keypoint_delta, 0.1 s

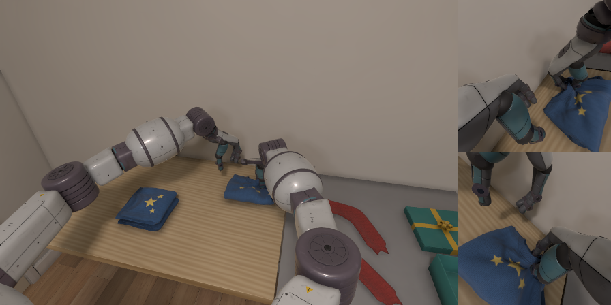R 107 728 838, 0 100 -7, 2 7 100, 0, tips 22 54 150, 34 73 155, 6 69 152. L -32 652 896, -3 100 -4, -70 -5 -71, 61, tips 21 -17 153, 30 -99 155, 6 -99 155. Camera 752, -2 56 83, 100 4 0

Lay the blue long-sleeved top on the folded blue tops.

R500509501501500497501500497t504527487i496475489m500492496 L500502501498499497504500504t500500500i500500500m500500500
